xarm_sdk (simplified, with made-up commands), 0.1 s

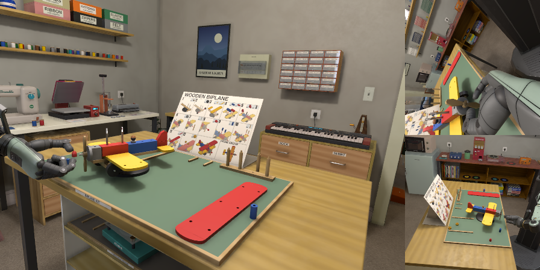R 414 -215 87, 24 -97 -7, -81 -16 -56, 14, tips 22 33 129, 23 80 130, 8 53 90, -13 48 79. Base. Camera -401 -254 332, 89 -41 -22, -41 -91 5
arm.set_servo_cartesian([413.7, -214.9, 86.5, -97.4, -55.5, -160.2])
arm.set_gripper_position(105)
arm.move_thumb(22.4, 32.9, 128.6)
arm.move_index(23.3, 79.8, 130.2)
arm.move_middle(8.1, 52.6, 89.5)
arm.move_ring(-13.4, 48.4, 79.4)
base.move(0.0, 0.0, 0.0)

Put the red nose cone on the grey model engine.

arm.set_servo_cartesian([441.0, -206.5, 85.3, -105.4, -44.5, -155.5])
arm.set_gripper_position(109)
arm.move_thumb(22.3, 32.8, 128.6)
arm.move_middle(8.2, 52.7, 89.0)
arm.move_ring(-13.4, 48.4, 79.5)
base.move(-0.1, 0.0, 0.0)
